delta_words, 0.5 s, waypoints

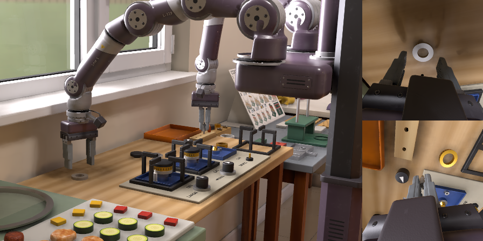R 97 437 2001, 0 100 0, 100 0 -7, 10. L -276 466 1593, 1 100 -1, 77 0 64, 62. Base. Camera 514, 1 21 98, 100 -3 0

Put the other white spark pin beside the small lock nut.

R right 10 down 10 near 120 cw 1 close 10 L right 0 B500500500
